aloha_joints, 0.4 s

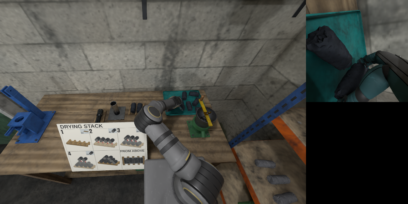R joints -45 74 -57 97 -73 -9 96, 582 -90 42, 0 -56 -83, 100 0 0, 81, tips 13 -7 103, 19 92 103, 4 84 105. Torso joints 573. Base. Head -3 50. Camera 17 155 761, 64 -3 -77, -5 -100 0
[-0.784, 1.287, -0.993, 1.699, -1.272, -0.156, 1.675, 1.00, 0.013, -0.007, 0.103, 0.019, 0.092, 0.103, 0.004, 0.084, 0.105, 0.573, 0.000, 0.000, 0.000, -0.051, 0.872]

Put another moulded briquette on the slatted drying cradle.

[-0.737, 1.008, -0.971, 1.774, -1.491, -0.339, 1.844, 0.83, 0.012, 0.008, 0.103, 0.019, 0.088, 0.105, 0.003, 0.068, 0.104, 0.573, 0.000, 0.000, 0.000, -0.050, 0.871]
